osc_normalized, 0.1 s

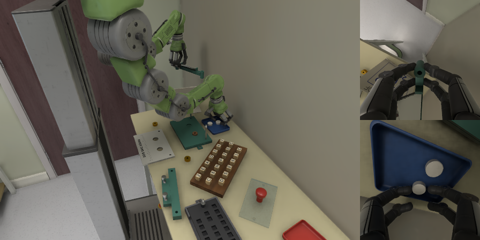R 511 148 810, 25 14 -96, -50 86 0, 28, tips 18 -22 131, 18 22 131, -18 22 131, -18 -22 131. L 377 490 1008, 0 0 -100, 83 56 0, 11, tips 19 13 145, 18 -14 145, -18 -14 145, -18 13 146. Base. Camera 86 -784 1514, 18 81 -57, 97 -24 -4

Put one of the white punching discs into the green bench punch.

[0.000, 0.000, 0.000, 0.000, 0.000, 0.000, 0.76, 0.000, -0.018, -0.006, 0.000, 0.013, -0.006, 0.000, 0.010, -0.006, 0.000, -0.012, -0.006, 0.000, 0.000, 0.000, 0.000, 0.000, 0.000, 1.00, 0.000, 0.000, 0.000, 0.000, 0.000, 0.000, 0.000, 0.000, 0.000, 0.000, 0.000, 0.000, 0.000, 0.000, 0.000]
